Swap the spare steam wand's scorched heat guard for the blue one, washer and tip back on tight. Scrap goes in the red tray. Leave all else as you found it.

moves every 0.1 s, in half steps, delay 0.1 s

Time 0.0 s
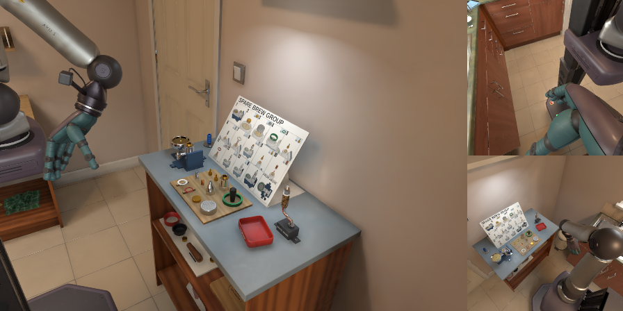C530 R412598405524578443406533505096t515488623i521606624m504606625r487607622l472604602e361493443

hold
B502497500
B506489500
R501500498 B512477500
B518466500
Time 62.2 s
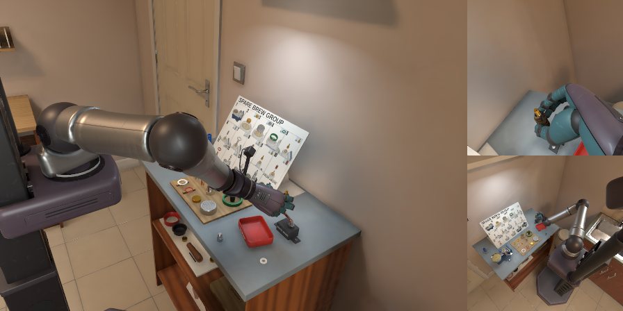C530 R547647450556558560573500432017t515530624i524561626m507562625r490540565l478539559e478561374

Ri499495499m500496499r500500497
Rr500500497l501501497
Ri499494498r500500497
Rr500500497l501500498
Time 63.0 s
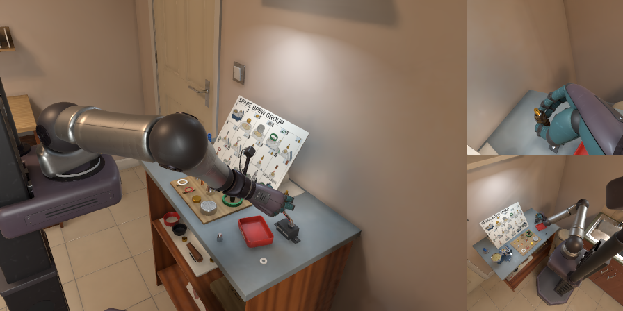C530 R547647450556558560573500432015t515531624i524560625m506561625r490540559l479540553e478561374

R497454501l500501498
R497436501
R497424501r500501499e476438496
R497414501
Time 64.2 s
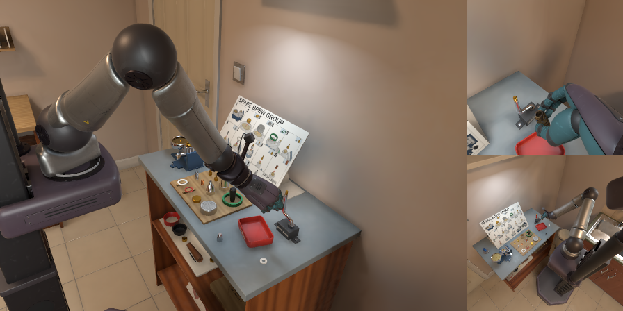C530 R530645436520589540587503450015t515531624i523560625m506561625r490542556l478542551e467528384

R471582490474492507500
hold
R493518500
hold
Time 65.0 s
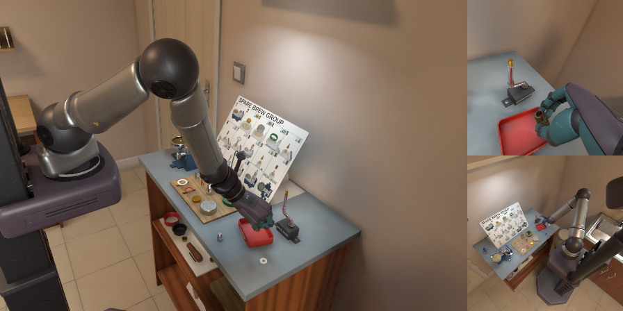C530 R526656435516594530588500453015t515531624i524560625m506561625r490542556l478542551e473534388

R485526533
R490536522
R493544510
R496544502
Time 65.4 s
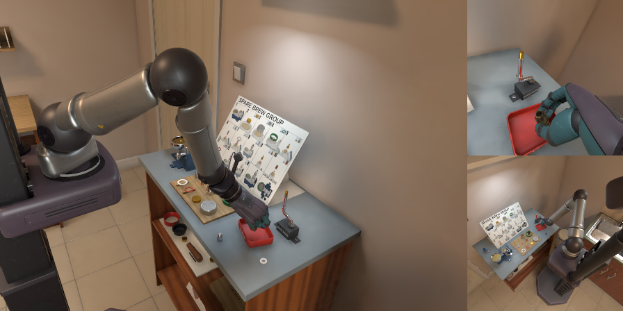C530 R524662439516594530588501453015t515531624i524560625m506561625r490542556l478542551e477540390

R497532501
hold
hold
hold
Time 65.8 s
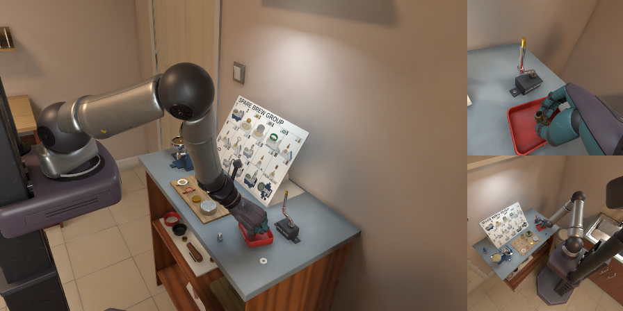C530 R524666439516594531588500453015t515531624i524560625m506561625r490542556l478542551e480544390

hold
Rt500504499i500497499m500498499
Rt500499500i500499500m500499500
Rt500498500i500502500m500502500
Rt500496500i500505500m500505500
Rt500491500i500512500m500511500r500499502l500499501
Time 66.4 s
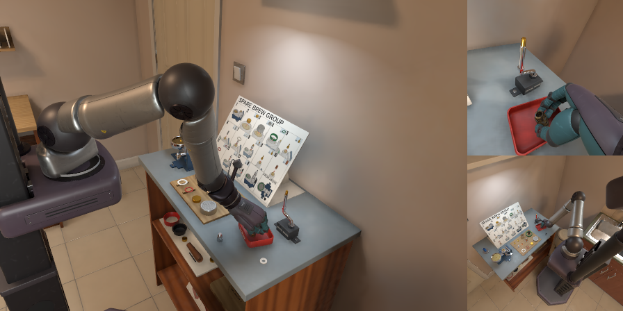C530 R524666439516594531588501453018t515528624i524561625m506562625r490542556l478542551e480544390

Rt500493500r500498506l501497503
Ri500507500r500500505l500499504
Rr500499503l501499503
Rr500500502l501500505
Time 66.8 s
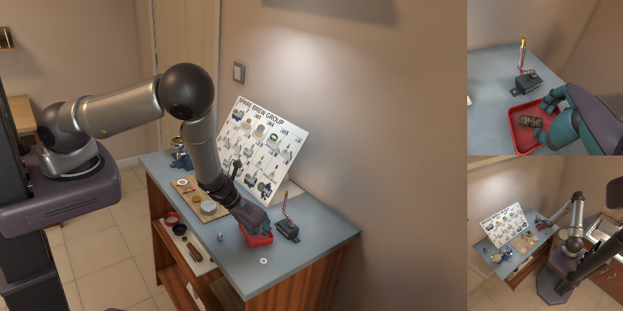C530 R524666439516594531588500453036t515521624i524572625m506572625r490541561l478540554e480544390

Rr500500502
Rr500500502l501500504
Rr500500502l500500502
Rr500500502
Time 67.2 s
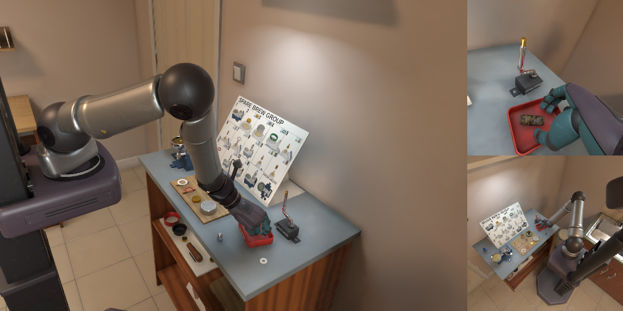C530 R524666439516594531588500453037t515521624i524572625m506572625r490541564l478539559e480544390

Rr500500502
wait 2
R497466501e485474497
R495436508499498502500
R484420539498494506500
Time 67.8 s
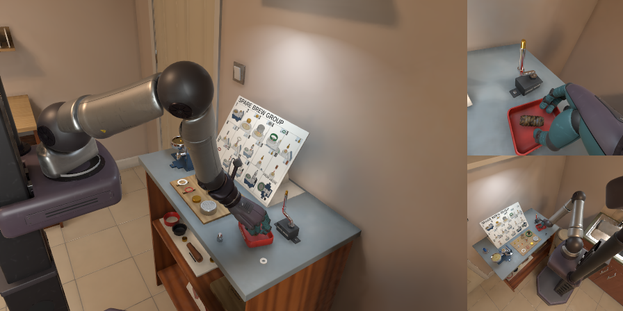C530 R524662440516594530588501453037t515521624i524572625m506572625r490541565l478539559e478540390

R469428576497488512500
R458440611495484518500e482426596
R450448630494484520500e483436606
R447450640492484519500e486450605
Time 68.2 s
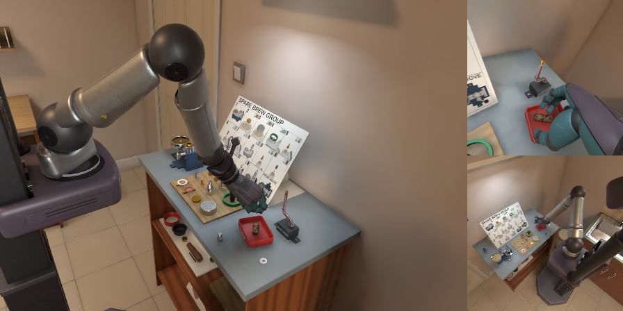C530 R518651455505596529591507460037t515521624i524572625m506572625r490541565l478539559e474527403

R445452641493486514500e487462599
R444454643e491476594
R443456642495494504500e493486591
R440458642497498498500e494496592
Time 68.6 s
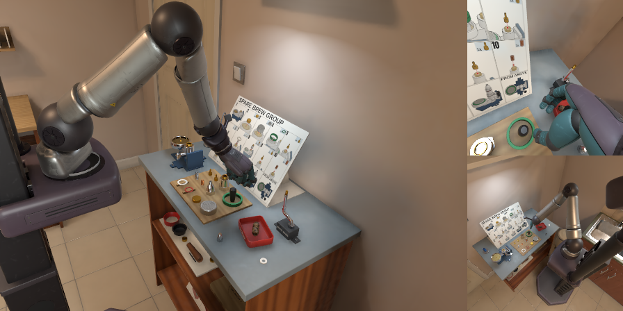C530 R508643479498597525593511465037t515521624i524572625m506572625r490541565l478539559e472522420

R441458641498500496500e496502593
R441458641498502492500e494508597
R443458642498502492500
R443458642499502490500
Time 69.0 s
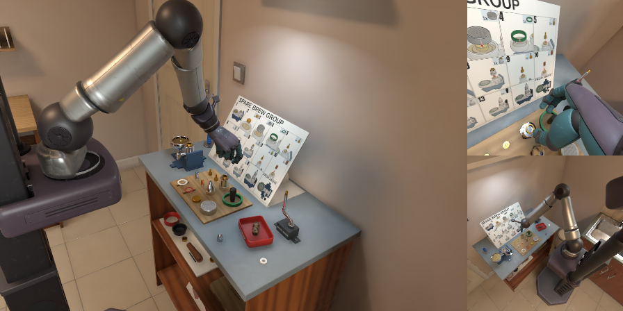C530 R499636503501597524593507465037t515521624i524572625m506572625r490541565l478539559e470522436

R443460642498502492500
R441462641499502490500
R444468640501502491500
R449484636504502491500
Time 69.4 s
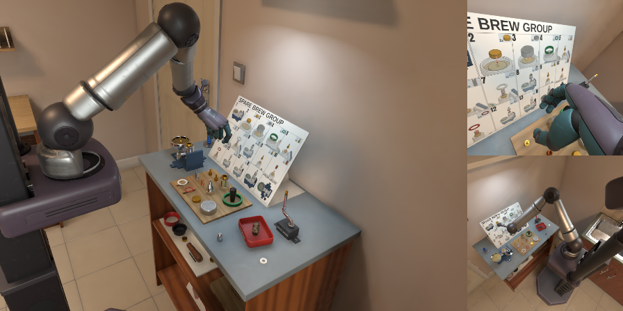C530 R489630527507597523593502463037t515521624i524572625m506572625r490541565l478539559e467526454

R453500634508500491500
R459522631514500490500
R463540629519498489500
R468560625524498489500e479586594
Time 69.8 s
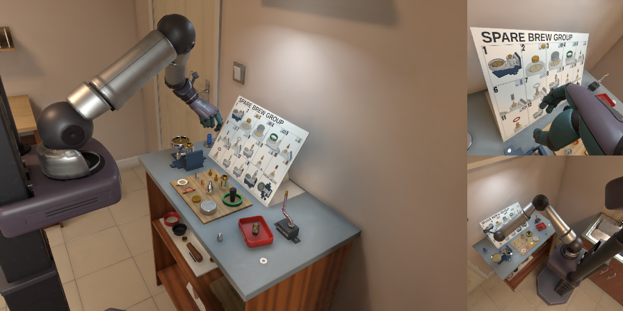C530 R482633551512595529593499463037t515521624i524572625m506572625r490541565l478539559e462536471

R471572624528498490500e475594589
R473582621531498489500e470602586
R475584618531498489500
R486582598524498492500
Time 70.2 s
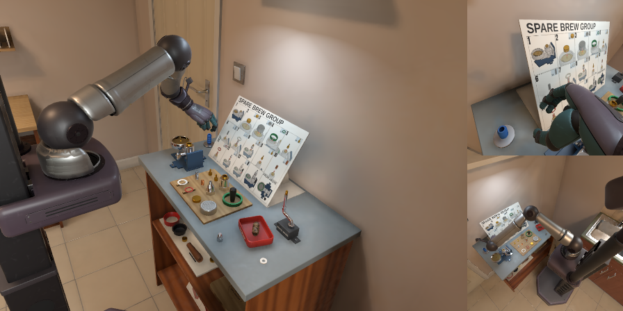C530 R477645573517588543593500464037t515521624i524572625m506572625r490541565l478539559e457552486

R497574574515498495500
R503550543
R502524518504498498500
hold
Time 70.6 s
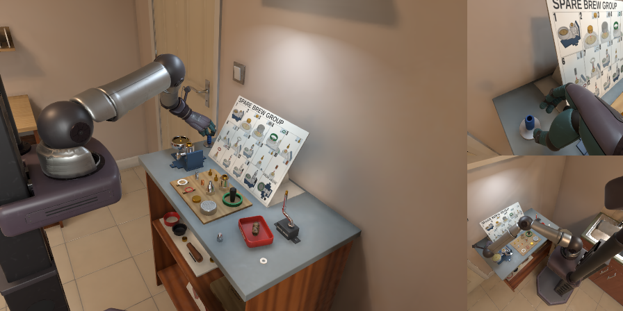C530 R476655583518585549594500465037t515521624i524572625m506572625r490541565l478539559e453564493

hold
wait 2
R501498496
R503498495
hold
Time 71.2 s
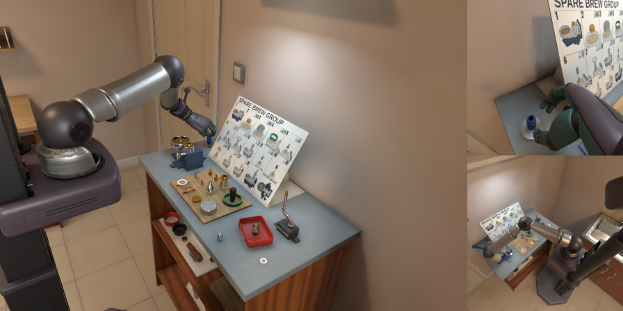C530 R477655583519585550594500465037t515521624i524572625m506572625r490541565l478539559e453564493

hold
hold
R504512505
R508526513t500504500i500498500m500498500
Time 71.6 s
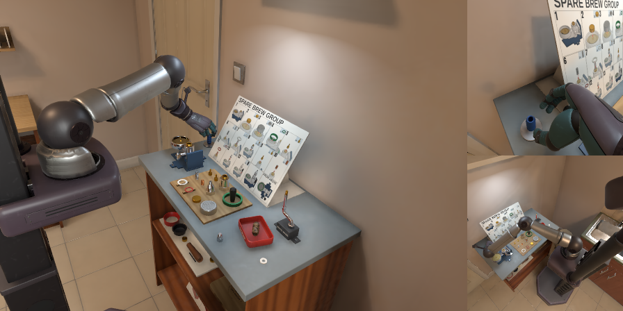C530 R477656583519585550594500465037t515521624i524572625m506572625r490541565l478539559e453564493

R510538518t500502500
R508538520t500504500
R508536520t500499500m500501500
R508532517t500499500m500500501
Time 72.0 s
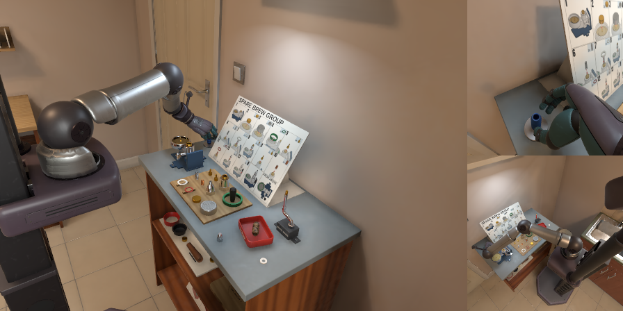C530 R479663587519585549594500465032t515524624i524570625m506571625r490541565l478539559e451572495

R505522511t500499500
R502510504m500499500
hold
Rt500504500i500495500m500494499
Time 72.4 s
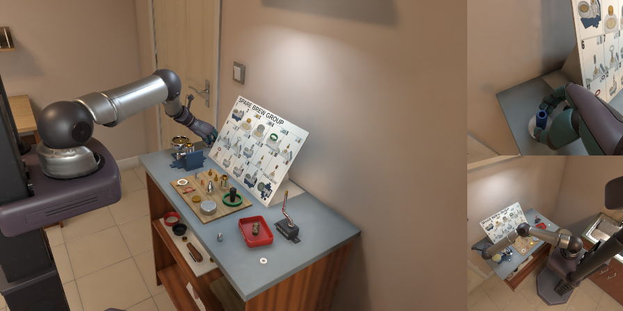C530 R479666589519585550594500465033t515523624i524570625m506570625r490541565l478539559e449575496

Rm500495500
Rt500504500i500495500m500495500
Rt500504500i500495500m500496500
Ri500495500m500495500
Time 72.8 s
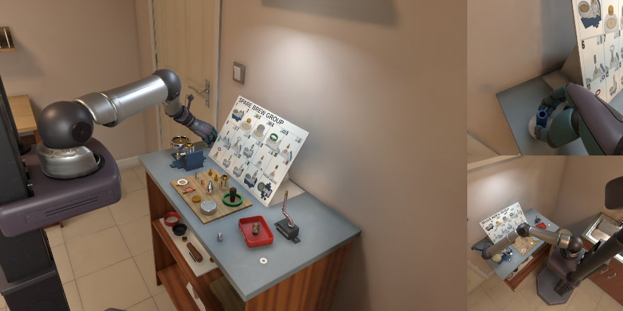C530 R479666589519585550594500465022t515527624i524565625m506564625r490541565l478539559e449576496

Rt500503500i500495500m500495500
Rt500504500i500495500m500495500
Rt500499500i500495500m500495500
Rt500501500i500499500m500499500
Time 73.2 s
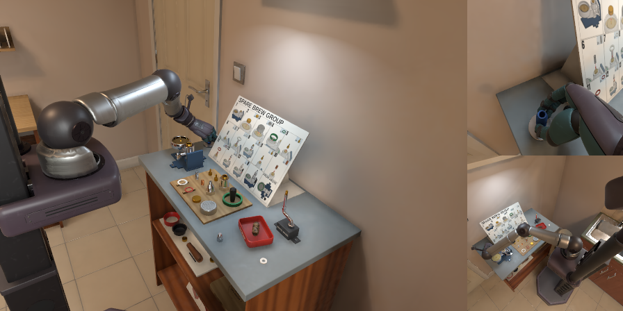C530 R479665589519585550594500465016t515529625i524560626m506560626r490541565l478539559e449575496

Rt500506499i499498499m500498499r500500499l501500499
Rt501508498r500500497l501500497
Rt501509498i499497499m500497499
Rr500500497
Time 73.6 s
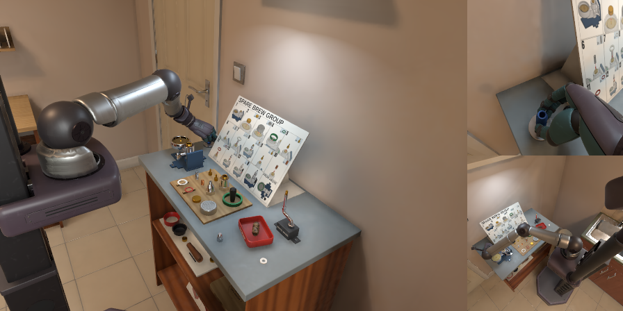C530 R479666589519585550594500465015t515530624i524560626m506560626r490541563l479539557e449575496

Rt500506499i500496499r500500497l500500498
Rm500496498l500500498
hold
Rr500501498l500501498
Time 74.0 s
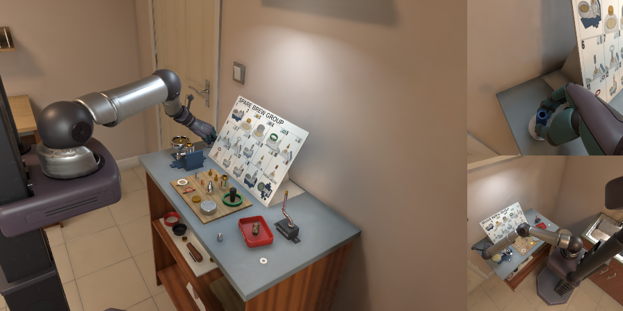C530 R479666589519585550594500465015t515529625i524559626m506559625r490540560l479539555e449575496

R499490497
R499476497
R498456492
R498438482
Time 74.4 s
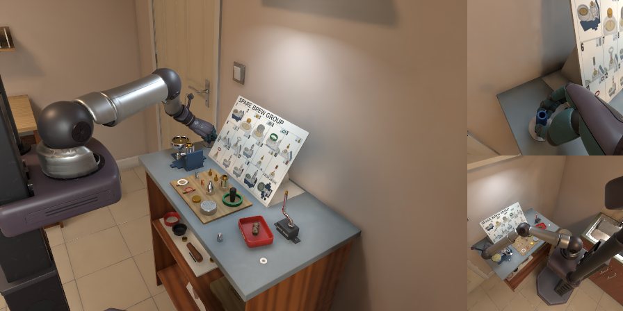C530 R479663589518585550594500465015t515529625i524559626m506559625r490541559l478540553e450573496

R493424457503498499500
R482416421503494499500
R476412391504492498500
R473410374504492498500
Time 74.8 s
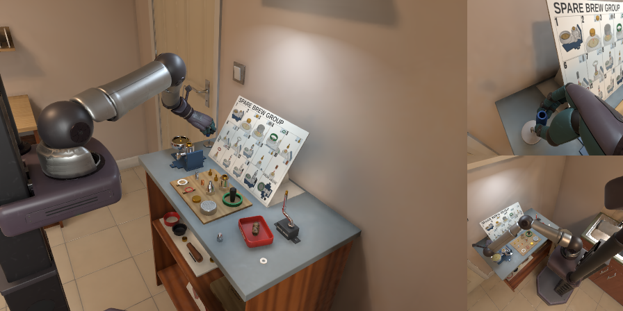C530 R477649578518584551595500468015t515529625i524559626m506559625r490541559l478540553e456556488

R474414368504492498500
R480418370504492498500
R494426371503494499500
R513438372503496502500e520410396
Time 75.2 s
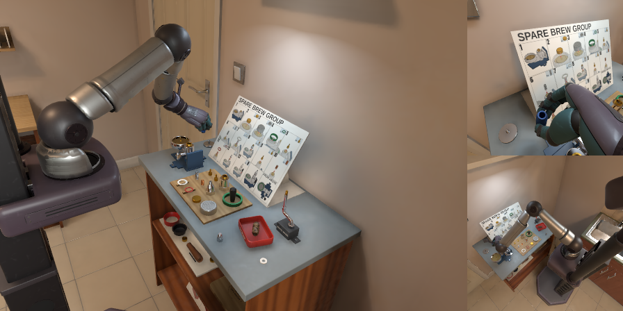C530 R474635557517582554596499472015t515529625i524559625m506559625r490541559l478540553e460535473

R535450374504498508500
R556464374505500511500
R576476377506502513500
R589486379505504515500
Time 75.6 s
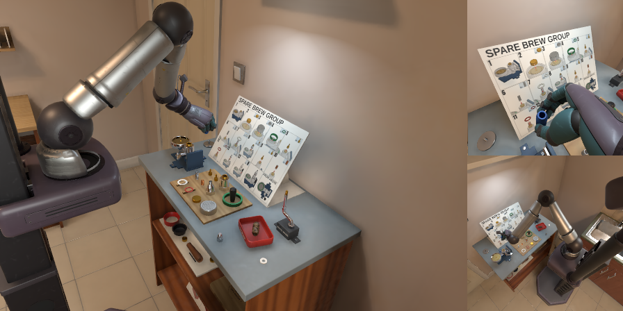C530 R482629537512581557596505473015t515529625i524559625m506559625r490541559l478540553e464523454

R600492381505506518500
R605492380505506518500e511470385
R605494380505506518500e506476389
R606494378505506518500e500480397
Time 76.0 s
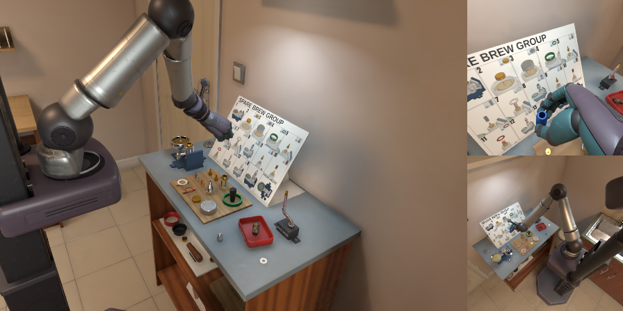C530 R500627517506581559594515470015t515529625i524559625m506559625r490541559l478540553e466517435

R604494379506506516500e493482409
R604494379505508515500e490484421
R601494380504506512500
R599492378500506507500
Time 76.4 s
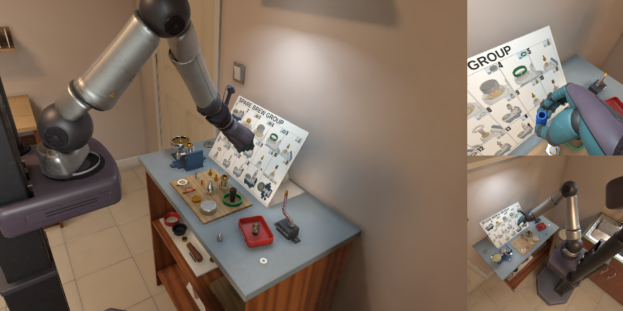C530 R517627497501579561591525467015t515529625i524559625m506559625r490541559l478540553e465514421

R592492374497504501500
R586492372494502491500
R580492368491500485500e500508435
R573494364487498477500e505518412
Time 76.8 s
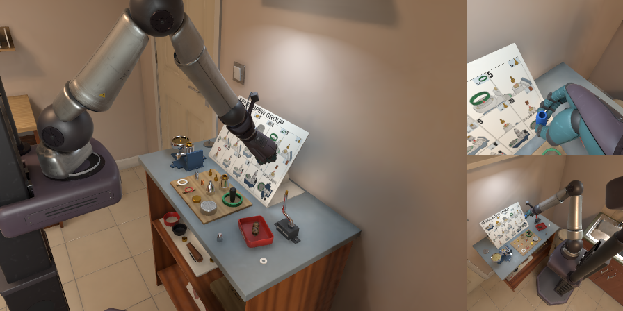C530 R533626476503581559591522465015t515529625i524559625m506559625r490541559l478540553e463513413

R568496363484498473500e504530395
R565496365483498472500e504538388
R553504391486498474500e505544401
R535516429t501508498m500497499e512544427
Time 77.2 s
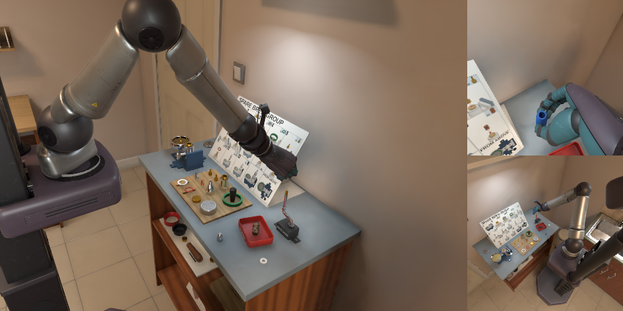C530 R545626454515585551594504465015t515529625i524559625m506559625r490541559l478540553e464519395

R514522468e515538455
R504516491
hold
hold
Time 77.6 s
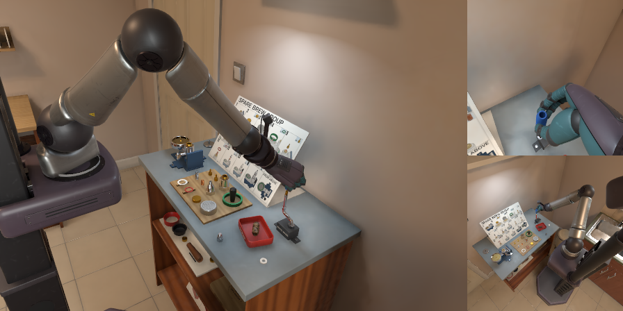C530 R548629450518585550594501465015t515530625i524559626m506560626r490541559l478540553e466523390

hold
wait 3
R494500501
hold
hold
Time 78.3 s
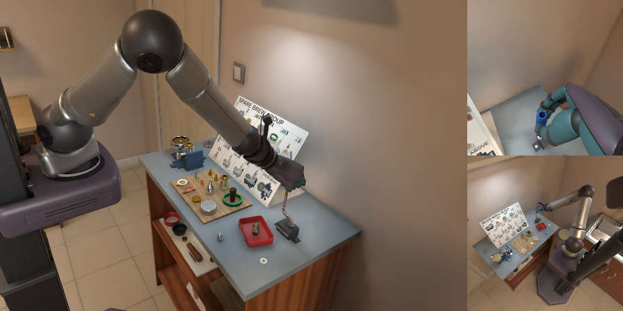C530 R547629450518585550594501465015t515530625i524559626m506560626r490541559l478540553e466524389

R497498501
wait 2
R499504502495500497500
R500508500490500493500
R499514502
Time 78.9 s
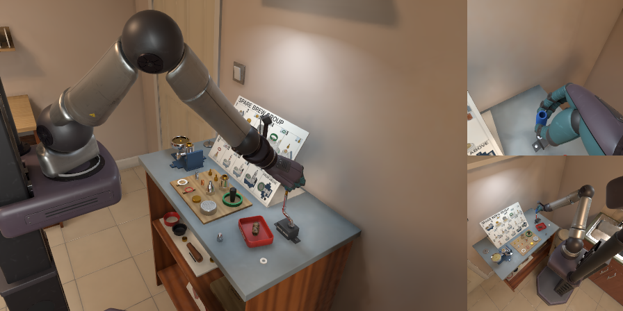C530 R548630450519586548594498465015t515530625i524559626m506560626r490541559l478540553e467524390

R497516501
R497518501
R498520499
R498522499
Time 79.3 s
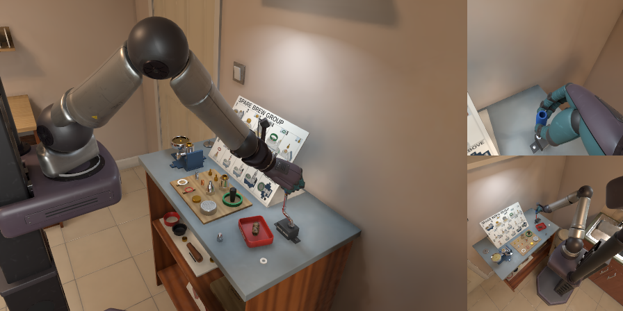C530 R548633450520586546594497465015t515530624i524559626m506560626r490541559l478540553e469527389

R498526499
R498532499
R498542499
R498546499t500506499i499498500m500497499
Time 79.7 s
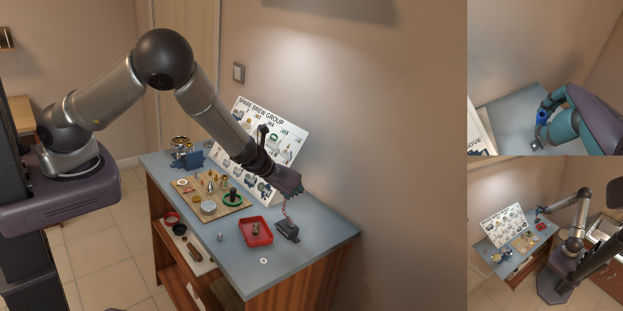C530 R548638450520586546594497465015t516530624i524559626m506560626r490541559l478540553e472532388

R498548499r500500501l501500501
R498540499499500497500i499498499m500498499
R498530499
hold
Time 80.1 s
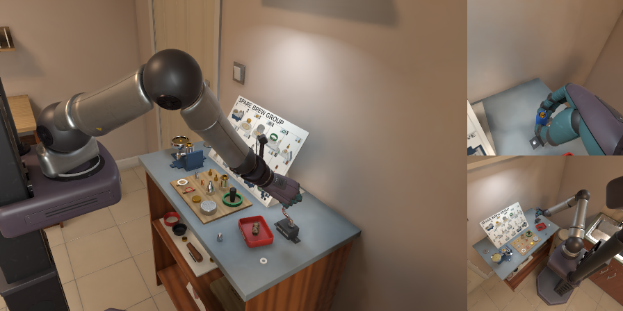C530 R548646450521586546594496465015t515529625i524559626m507559625r490541560l479540554e475539385

R498506499
hold
Rt500507498
Rt500508498
hold
Rt500504499i500499500m500499500
Rt500499500i500499500m500499500
Rt500498500i500502500m500502500
Rt500496500i500504500m500505500
R497500501t500491500i500513500m500513500r500500502l500500501
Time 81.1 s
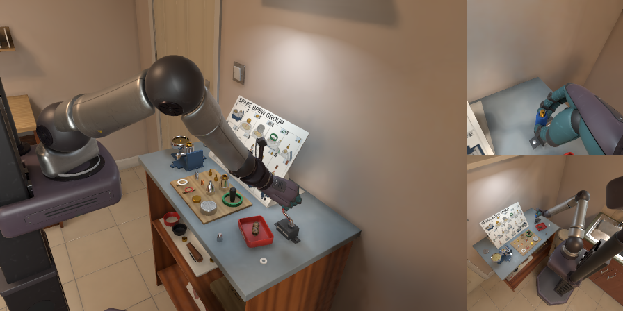C530 R548647450521586546594496465018t516527625i524560625m507560625r490541560l479540554e475540385

Rt499490500r500499503l500500502
Rt499496500r500498503l500500503
Rr500499503
Rt500503500
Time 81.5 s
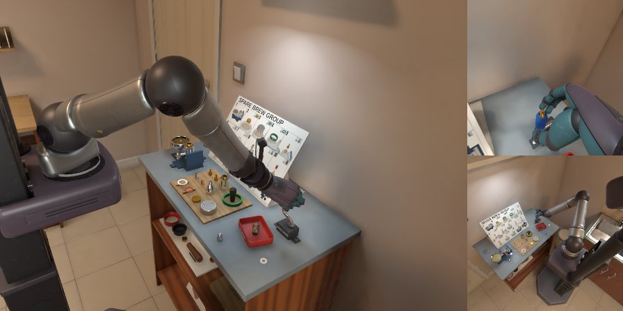C530 R548647450521586546594496465038t515519625i524572626m507572625r490540563l479540557e475540385

Rr500500502l500500501
R495490497r500500502l500499501
R492474490
R488448478l500499501e467454492
R483424467e448430492
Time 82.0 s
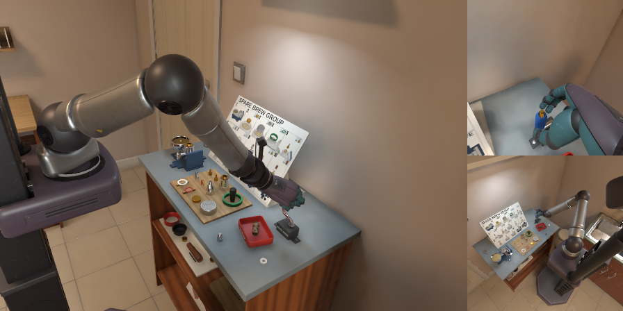C530 R547645449521586546594496465036t515521625i524572626m507572625r490540566l478540558e473536384

R483426467l501500501e447432496
R487450480e464454500
Re484480502
R497494498
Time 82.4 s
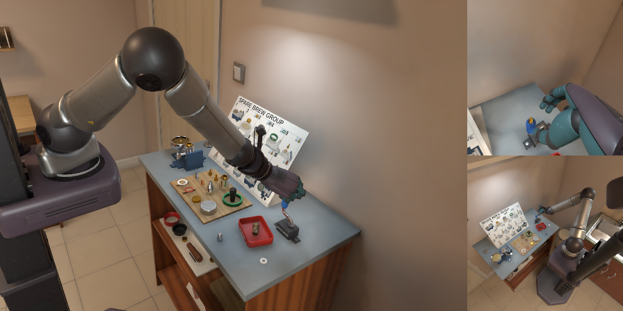C530 R545634444521586546594495465036t515521625i524572626m507572625r490540566l479539559e466528384

hold
hold
hold
hold
Rt499496500i499505501m499496498
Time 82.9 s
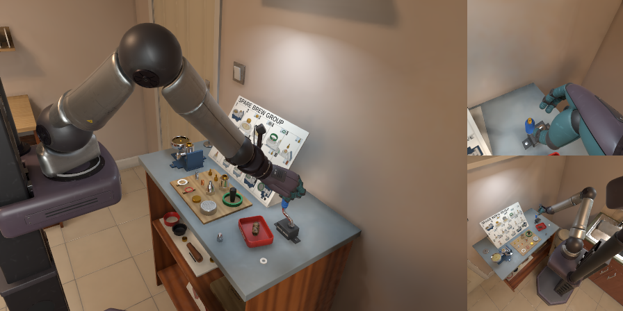C530 R545634444521586546594496465036t515521625i524572626m507572625r490540566l479539559e466528384

Rt499486501i497516502m498483487
Rt500475500i494525500m499473469
Rt500471498i493526497m500476459
Rt501479497i494518496m501488466
